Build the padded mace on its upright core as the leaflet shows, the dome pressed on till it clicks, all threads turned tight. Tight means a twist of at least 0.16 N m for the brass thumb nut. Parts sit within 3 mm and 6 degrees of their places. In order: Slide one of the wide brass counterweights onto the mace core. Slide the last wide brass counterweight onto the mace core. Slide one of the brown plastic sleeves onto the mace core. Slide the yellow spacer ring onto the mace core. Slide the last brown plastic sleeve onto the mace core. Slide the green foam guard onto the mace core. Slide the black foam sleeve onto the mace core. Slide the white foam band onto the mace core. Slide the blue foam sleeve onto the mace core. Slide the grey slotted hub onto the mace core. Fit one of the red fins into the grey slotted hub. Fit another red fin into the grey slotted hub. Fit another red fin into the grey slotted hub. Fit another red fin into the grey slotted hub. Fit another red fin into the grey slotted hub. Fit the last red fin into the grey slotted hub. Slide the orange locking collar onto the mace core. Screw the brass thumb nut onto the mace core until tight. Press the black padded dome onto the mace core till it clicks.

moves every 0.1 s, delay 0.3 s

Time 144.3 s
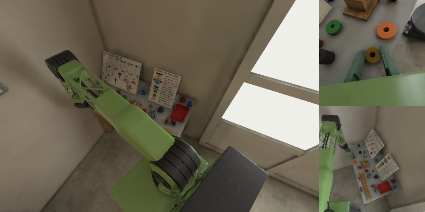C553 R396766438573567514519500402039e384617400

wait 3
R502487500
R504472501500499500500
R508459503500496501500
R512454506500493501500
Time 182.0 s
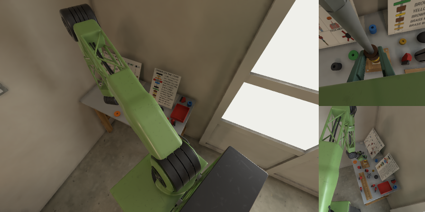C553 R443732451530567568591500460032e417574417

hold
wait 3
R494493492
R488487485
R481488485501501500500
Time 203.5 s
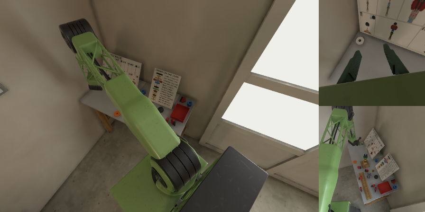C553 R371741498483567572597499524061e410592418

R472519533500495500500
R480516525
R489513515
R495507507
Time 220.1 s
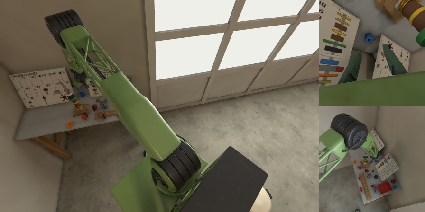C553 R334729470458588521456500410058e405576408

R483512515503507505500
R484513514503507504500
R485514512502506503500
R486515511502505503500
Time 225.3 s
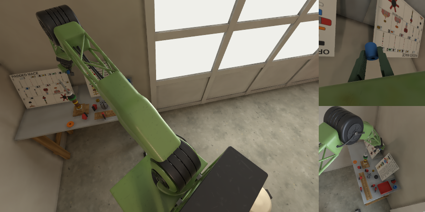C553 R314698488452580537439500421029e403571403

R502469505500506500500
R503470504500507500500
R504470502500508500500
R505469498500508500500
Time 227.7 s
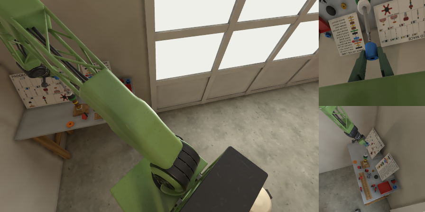C553 R329671441484579560403500474029e399530363

R500516501
R499521501
R500521500
R501522499
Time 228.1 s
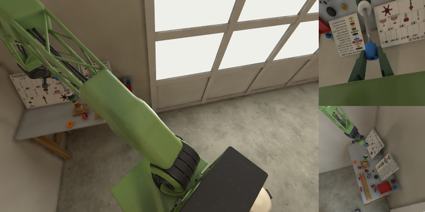C553 R329674441484579560403500474029e398533365

R500523499
R500523499
R501531500
R500537502
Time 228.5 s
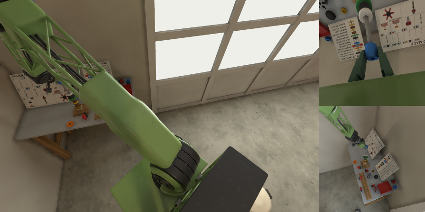C553 R328682441483578560403500474031e394538366

R499530502
R501520499
R500521499
R499524500
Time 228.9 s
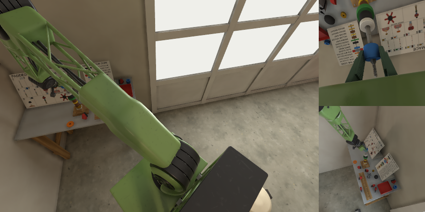C553 R329694441484579560403500474038e390546369

R501522500
R501518500
R500514500
R500507500
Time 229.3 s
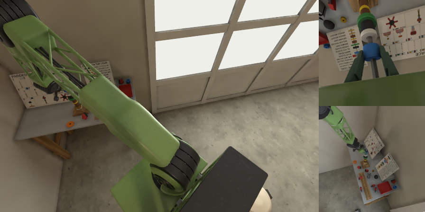C553 R329703441484579560403500474040e388552371

R500502500
hold
hold
R500500500500500500513
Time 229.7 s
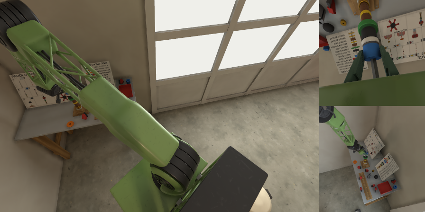C553 R329708441484579560403500474040e386557372

hold
hold
hold
hold
hold
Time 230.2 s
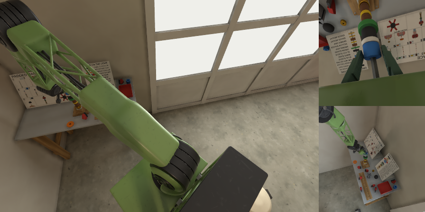C553 R329708441484579560403500474053e386557372

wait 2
R505489492499502500500
R511480484498504499500
R520478481496508499500
R528486485493512499500
R533495492492515499500
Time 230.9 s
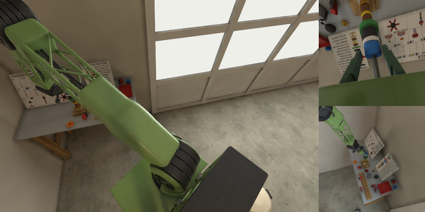C553 R330705438485579559403500476054e386555371

R536503497491516499500
R535510500490516499500
R533514503490517500505
R531517506490517501500
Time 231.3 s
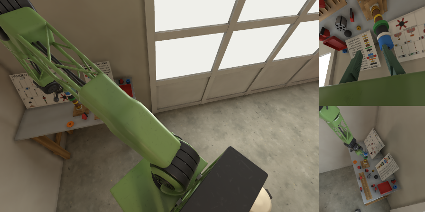C553 R345700433498586551400499497054e392544370

R528519507490516501508
R528521509489515502500
R527524510488514503505
R527529511488512504500
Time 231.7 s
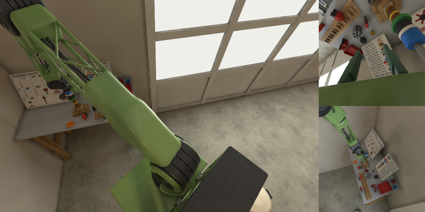C553 R357706434507592539402499520061e395545376

R526532512488511505504
R523534514488509505500
R520537515489506505500
R517541514490505505500
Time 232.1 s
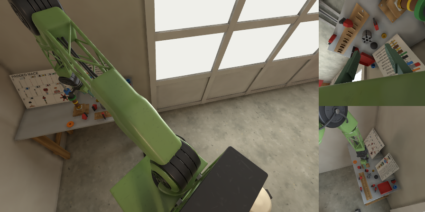C553 R369718439509597521408500539071e401552388

R514542513492505505500
R509537511494503504500
R505528506497501502500
R502517502
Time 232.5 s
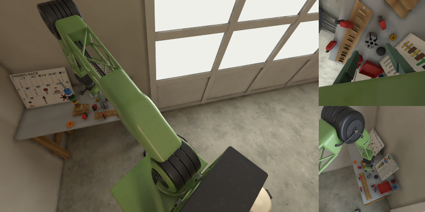C553 R377735445503600504412500548072e408565404

hold
hold
R500499500
hold
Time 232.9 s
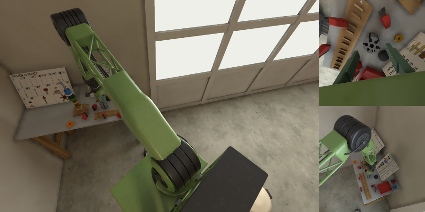C553 R379746447500600500413500550072e410576412

R500505500
R500514499
R499522499
R499528500
R500526500500500500489
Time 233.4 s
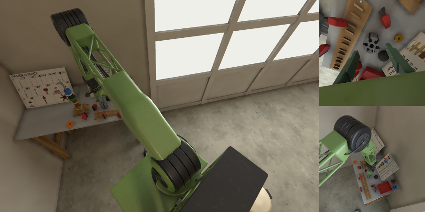C553 R379746448500600500413500550072e409577412

R500520500
R500511500
hold
hold
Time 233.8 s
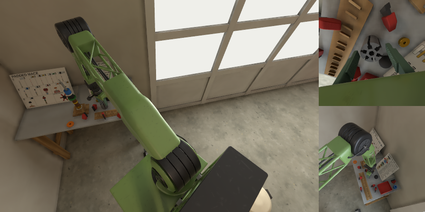C553 R379757447500600500413500550069e407587414

R500500500500500500485
hold
hold
hold
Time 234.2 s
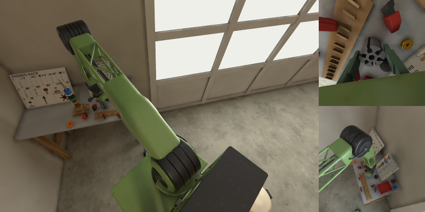C553 R379760447500600500413500550061e407589415

hold
hold
R500484500
R499467500
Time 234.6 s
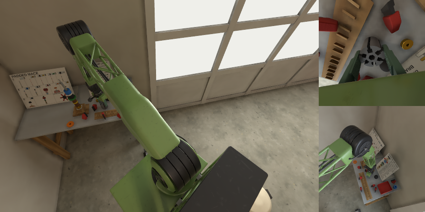C553 R379760447500600500413500550055e407589415

R498453499500499500500
R497449499500498500500
R495446499500497500500
R494446498499496500500
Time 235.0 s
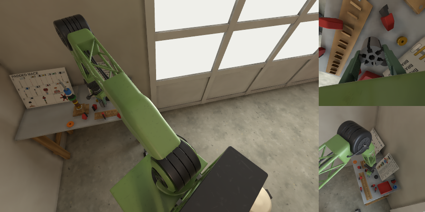C553 R379748447500600500413500549055e409578412

R491447498499496500500
R489448499500496500500
R487448498500495499500
R485449498500495499500
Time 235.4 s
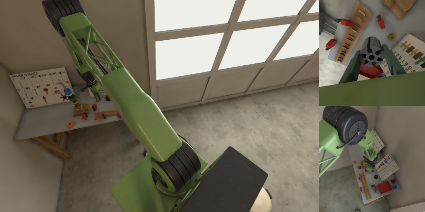C553 R376724446500600500410500544055e412559405

R482450497500495500500
R479451496500495500500
R475452496500495500500
R472454496499496500500
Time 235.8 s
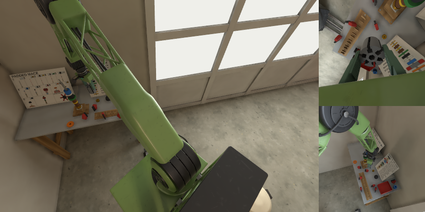C553 R369701445500600500407500537055e415544396

R470457494499496500500
R466460494500496500500
R462464493500496500500
R459468493500497500500
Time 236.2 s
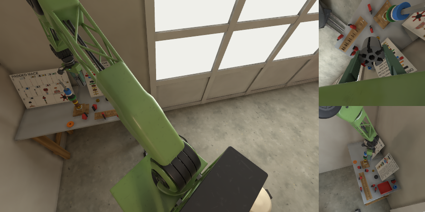C553 R359682444500600500405500532055e415536389

R457475493500498500500
R458483492
R468493494
R480501497
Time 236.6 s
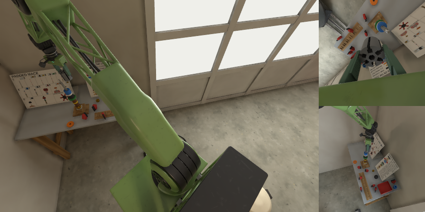C553 R342667441501600500404501527055e411532381

R491503499500500501500
hold
hold
hold
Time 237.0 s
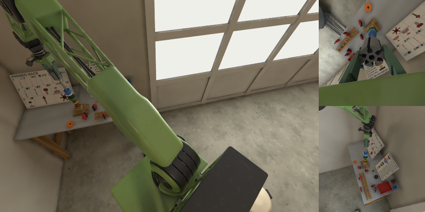C553 R329665438501600500403501526055e404537378

R500508501
R501515500
R501519500
R500519500
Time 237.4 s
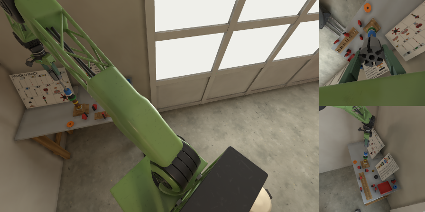C553 R329665438500600500403500526055e404537378

R500520500
R500521500
R500520500
R500520500
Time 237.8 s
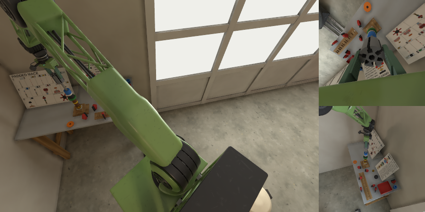C553 R329673438500600500403500526055e402541379

R500521500
R500520501
R500520500
R500520500
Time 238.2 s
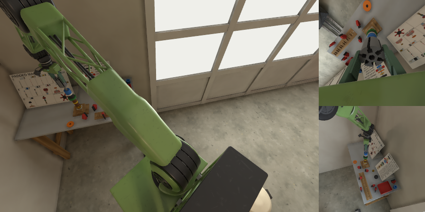C553 R329684438500600500403500526055e399547382

R500516500
R500511500
R501506500
hold
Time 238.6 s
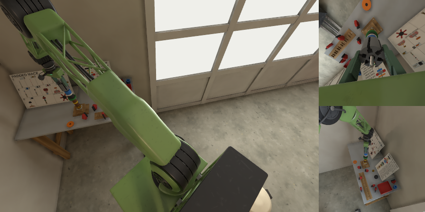C553 R329692438500600500403500526055e397551383

hold
hold
R500500500500500500513
hold
hold
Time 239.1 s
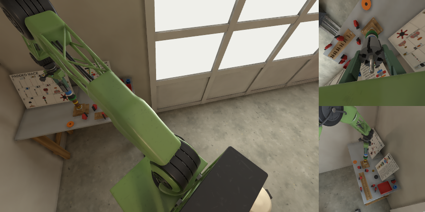C553 R329694438500600500403500526055e396553384

hold
hold
hold
R501484500
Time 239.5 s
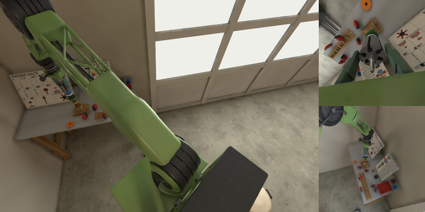C553 R329694438500600500403500526068e396553384

R503467500
R508455500
R513454502
R519464503501499499500
R524478503
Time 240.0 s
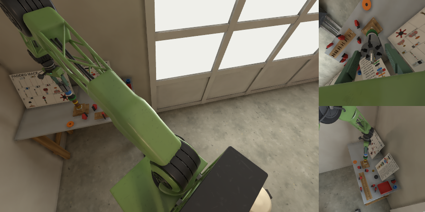C553 R330684438500600500403500526068e400545382

R526497503
R528511504500500500493
R529528504
R528540504500500500484
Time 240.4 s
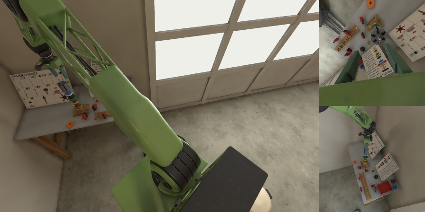C553 R338671439500600501403500525068e407536380

R523548503
R518550502500499500489
R513552502
R510553502500500500490
